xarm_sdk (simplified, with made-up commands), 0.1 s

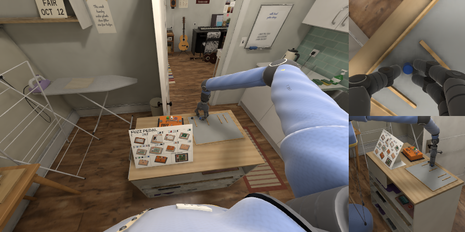R 872 -370 38, 0 0 -100, -74 -67 1, 20, tips 0 -22 176, 15 21 178, -15 21 178. Base. Camera 138 -18 874, 68 -9 -73, -13 -99 0
arm.set_servo_cartesian([872.1, -369.9, 37.8, 179.7, -0.1, -48.2])
arm.set_gripper_position(112)
arm.move_thumb(0.0, -21.9, 176.3)
arm.move_index(15.2, 20.9, 177.8)
arm.move_middle(-15.2, 20.5, 177.8)
base.move(0.0, 0.0, 0.0)

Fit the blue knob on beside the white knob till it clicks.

arm.set_servo_cartesian([873.6, -369.9, 27.7, 179.9, -0.3, -48.2])
arm.set_gripper_position(115)
arm.move_thumb(0.0, -22.2, 176.3)
arm.move_index(15.2, 20.5, 178.0)
arm.move_middle(-15.2, 20.0, 178.0)
